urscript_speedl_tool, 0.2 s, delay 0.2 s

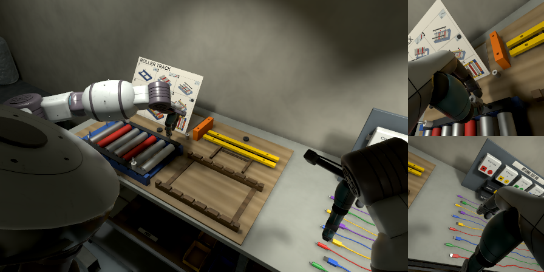R 341 475 376, 0 100 0, 72 0 70, 119, tips 21 -14 152, 30 130 154, 6 130 155. L -111 661 951, -15 99 7, -29 3 -96, 8, tips 21 -43 152, 30 -72 154, 6 -73 154. Base. Camera 795, 3 59 81, 100 -6 0

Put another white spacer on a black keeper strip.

speedl(in_tool([0.000, 0.000, 0.000, 0.00, 0.00, 0.00]), a=5) # right
rq_move(0) # right
set_thumb([0.000, 0.000, 0.000]) # right
set_index([0.000, 0.000, 0.000]) # right
set_middle([0.000, 0.000, 0.000]) # right
speedl(in_tool([0.009, 0.001, 0.079, 0.00, 0.00, 0.00]), a=5) # left
rq_move(255) # left
set_thumb([0.000, 0.000, 0.000]) # left
set_index([0.000, 0.000, 0.000]) # left
set_middle([0.000, 0.000, 0.000]) # left
set_base([0.000, 0.000, 0.00])
